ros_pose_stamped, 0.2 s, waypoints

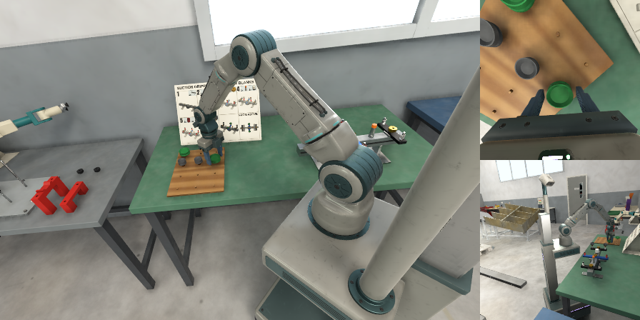R 617 -23 836, 0 0 -100, 4 -100 0, 63. Base. Camera -33 451 1451, 56 -54 -63, -74 -66 -9
pose: {position: {x: 0.6172, y: -0.0228, z: 0.8361}, orientation: {x: 1.000, y: 0.020, z: 0.000, w: 0.002}}
gripper: {position: 0.0628}
base: {forward: 0.0000, left: 0.0000, turn_left: 0.000}

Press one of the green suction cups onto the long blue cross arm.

pose: {position: {x: 0.6165, y: -0.0226, z: 0.8357}, orientation: {x: 1.000, y: 0.020, z: 0.001, w: 0.002}}
base: {forward: 0.0000, left: -0.0002, turn_left: 0.000}
